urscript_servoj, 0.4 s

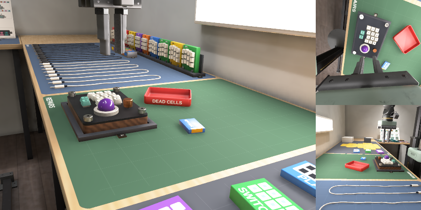R joints 53 17 -16 114 5 50 86, 211 -405 158, -1 0 -100, 37 -93 0, 25. Torso joints 481. Base. Camera -315 -247 235, 84 -42 -34, -43 -90 3
servoj([0.9222, 0.2896, -0.2848, 1.9978, 0.0957, 0.8690, 1.5063])
rq_move(198)
set_torso([0.481])
set_base([0.000, 0.000, 0.0000])

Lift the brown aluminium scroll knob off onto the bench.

servoj([0.8361, 0.3037, -0.3444, 1.9839, 0.1241, 0.8726, 1.8789])
